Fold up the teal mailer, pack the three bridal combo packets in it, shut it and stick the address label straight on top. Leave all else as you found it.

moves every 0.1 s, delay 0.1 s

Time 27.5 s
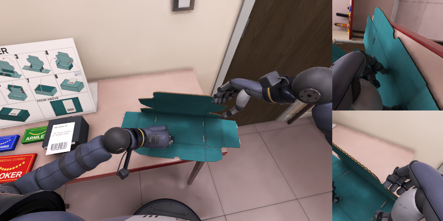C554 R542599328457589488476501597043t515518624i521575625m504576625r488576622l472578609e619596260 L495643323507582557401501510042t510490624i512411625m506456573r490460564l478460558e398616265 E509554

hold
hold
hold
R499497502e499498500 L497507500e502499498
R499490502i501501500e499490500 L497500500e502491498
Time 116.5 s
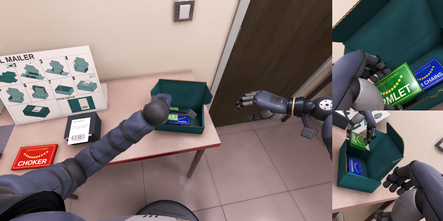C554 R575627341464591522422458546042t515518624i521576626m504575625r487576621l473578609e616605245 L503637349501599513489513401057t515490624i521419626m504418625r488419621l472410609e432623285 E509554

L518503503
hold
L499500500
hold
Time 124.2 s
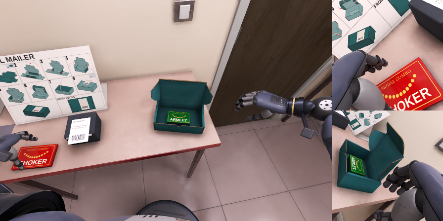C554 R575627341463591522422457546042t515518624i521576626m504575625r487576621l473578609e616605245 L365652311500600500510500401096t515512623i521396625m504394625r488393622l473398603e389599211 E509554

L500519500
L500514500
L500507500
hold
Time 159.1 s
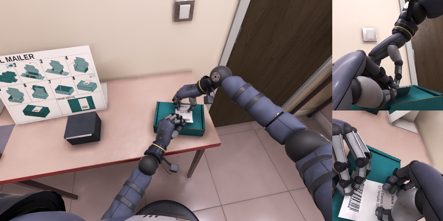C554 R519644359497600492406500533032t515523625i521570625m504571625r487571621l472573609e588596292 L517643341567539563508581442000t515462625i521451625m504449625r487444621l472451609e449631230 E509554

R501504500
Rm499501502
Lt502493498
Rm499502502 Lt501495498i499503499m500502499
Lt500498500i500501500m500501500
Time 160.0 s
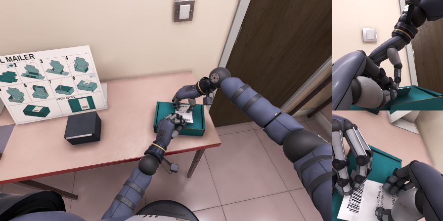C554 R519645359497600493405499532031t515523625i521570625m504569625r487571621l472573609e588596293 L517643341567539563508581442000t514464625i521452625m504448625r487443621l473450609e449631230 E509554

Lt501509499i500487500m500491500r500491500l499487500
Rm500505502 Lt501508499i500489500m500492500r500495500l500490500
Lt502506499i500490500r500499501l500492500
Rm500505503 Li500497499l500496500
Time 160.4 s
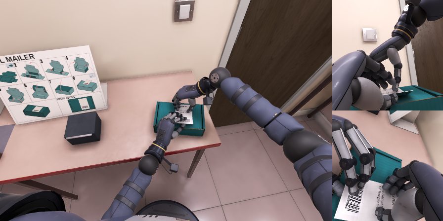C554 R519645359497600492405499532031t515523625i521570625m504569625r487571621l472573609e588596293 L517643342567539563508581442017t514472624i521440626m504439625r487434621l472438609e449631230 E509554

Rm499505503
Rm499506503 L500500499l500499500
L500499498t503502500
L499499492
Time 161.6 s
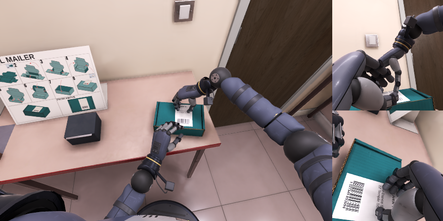C554 R519645359497600492405500532034t515523625i521570625m503573627r487571621l472573609e588596292 L512636326567539563508581442018t516470624i521437625m504437625r487436622l472434609e443625215 E509554

R499499475m500496498 L473469496e478492490
R499508481m500495498 L472469498e476494494
R499512493 L473470498e475494496
R499510500 L478476499e479495497
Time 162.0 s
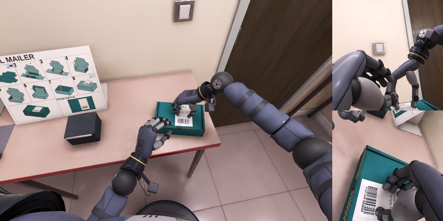C554 R518644351497600492405500533033t515523625i521570625m504572626r487571621l472573609e593598288 L500623323567539563507581442018t515470625i521437625m504437625r487436622l472434609e433622210 E509554

R500504500m500499500 L484483500e485496499
R502497497 L492492501
R502490492m500502501
R500491483 L501500500
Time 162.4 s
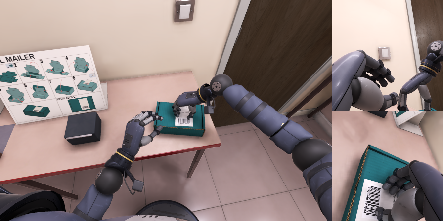C554 R519645350497600492405500533032t515523625i521570625m504570625r487571621l472573609e594598287 L493616323567539563508581442018t515470625i521437625m504437625r487436622l472434609e427620209 E509554

R498497476
R498507482
R499512493
R500510500
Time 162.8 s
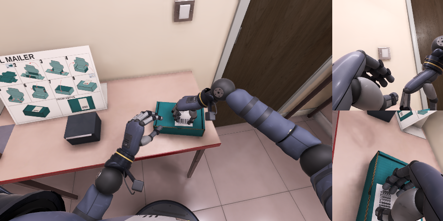C554 R518644343497600492405500533032t515523625i521570625m504571626r487571621l472573609e597599284 L493616323567539563508581442018t515470625i521437625m504437625r487436622l472434609e426620209 E509554

hold
Rm500501501
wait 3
Rm500502501
L500500501
hold
Rm500503502
Rt500500499
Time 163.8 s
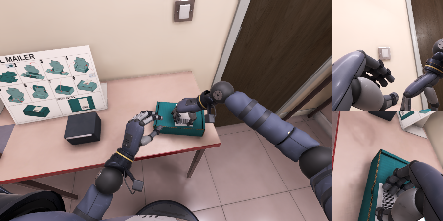C554 R518646343497600492405500532032t515523625i521570625m504569625r487571621l472573609e597600284 L493616323567539563508581442018t515470625i521437625m504437625r487436622l472434609e427620209 E509554

hold
R501501500t500496500i500504500m500508502r500504500l500504500 Lt500504500i500496500m500496500r500496500l500496500
R502488500t500488500i500512500m500516501r500511500l501509500e505492504 Lt500512500i500488500m500487500r500490500l500488500
R506474498m500518501 Lt500518500i500482500m500484501r500483500l500485500
R522467494t500493500m500509499l500506500 Lm500486500r500486500
R541471487i500502500m500499499l499504500 L500500500l500494500
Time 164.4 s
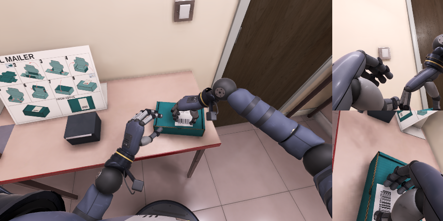C554 R519640342497600492405500533053t515514624i521580625m504584626r487580621l473581609e599597284 L493616323567539563508581442040t515480625i521425626m504426625r487426622l472423609e426620209 E509554

R554477484 Ll500496500
R558483482m500497500l500501500
R558486483
R554487484m500499500
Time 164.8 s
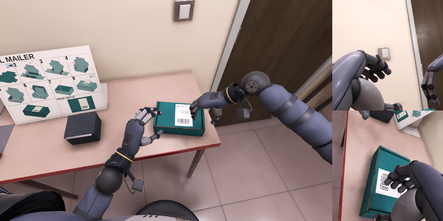C554 R539630336497600493405500533056t515512624i521582625m504583625r487582621l472585609e614591274 L493616323567539563508581442055t515488625i521418625m504418625r487418622l472416609e426620209 E509554

R544489487
R532493490
R517497494
hold
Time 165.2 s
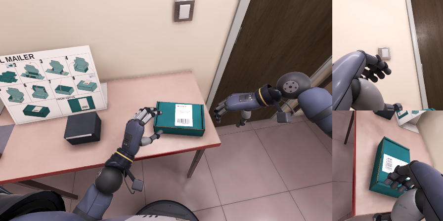C554 R558626330497600492405500533055t515512624i521582625m504582625r487582621l473584609e624585262 L493616323567539563508581442055t515488625i521418625m504418625r487418622l472416609e426620209 E509554

R500500500
hold
hold
hold
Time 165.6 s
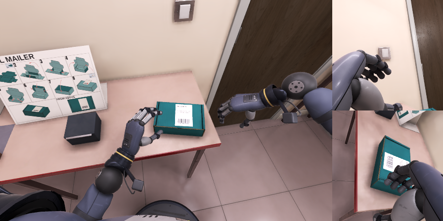C554 R560625330497600492405500532055t515512624i521582625m504582625r487582621l473584609e625584261 L493616323567539563508581442055t515488625i521418625m504418625r487418622l472416609e426620209 E509554

L500500499
L500500499
hold
hold
hold
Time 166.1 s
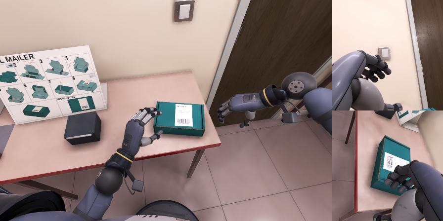C554 R560625330497600492405500532055t515512624i521582625m504582625r487582621l473584609e625584261 L493616323567539563508581442055t515488625i521418625m504418625r487418622l472416609e426620209 E509554

hold
hold
hold
hold
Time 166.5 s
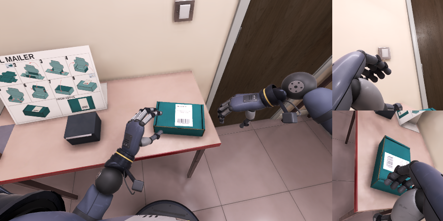C554 R560625330497600492405500532055t515512624i521582625m504582625r487582621l473584609e625584261 L493616323567539563508581442055t515488625i521418625m504418625r487418622l472416609e426620209 E509554

hold
hold
hold
hold
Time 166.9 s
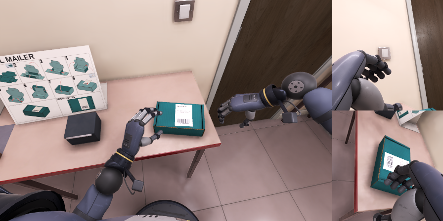C554 R560625330497600492405500532055t515512624i521582625m504582625r487582621l473584609e625584261 L493616323567539563508581442055t515488625i521418625m504418625r487418622l472416609e426620209 E509554

done
